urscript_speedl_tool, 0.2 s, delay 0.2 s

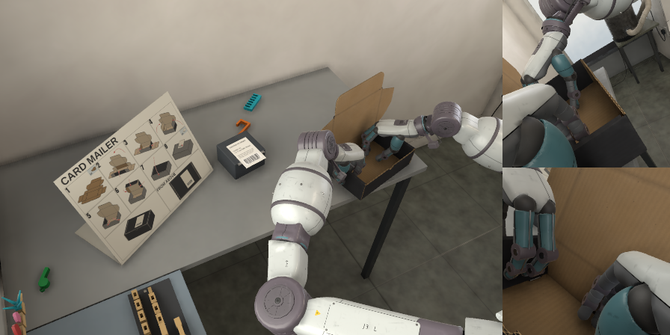R 408 1053 997, -30 96 -2, -85 -25 47, 23, tips 21 36 153, 30 80 154, 6 80 154. L 299 1042 886, 9 99 7, -80 11 -59, 26, tips 22 -38 151, 30 -83 153, 6 -85 153. Base. Camera 1081, 0 75 66, 100 0 0

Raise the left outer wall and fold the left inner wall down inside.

speedl(in_tool([0.000, 0.000, 0.000, 0.00, 0.00, 0.00]), a=5) # right
rq_move(181) # right
set_thumb([0.000, 0.000, 0.000]) # right
set_index([0.000, 0.000, 0.000]) # right
set_middle([0.000, 0.003, 0.005]) # right
speedl(in_tool([-0.002, 0.007, 0.000, 0.08, -0.01, 0.01]), a=5) # left
rq_move(246) # left
set_thumb([0.001, -0.022, -0.005]) # left
set_index([-0.004, 0.026, -0.007]) # left
set_middle([0.000, 0.019, -0.003]) # left
set_base([0.000, 0.000, 0.00])
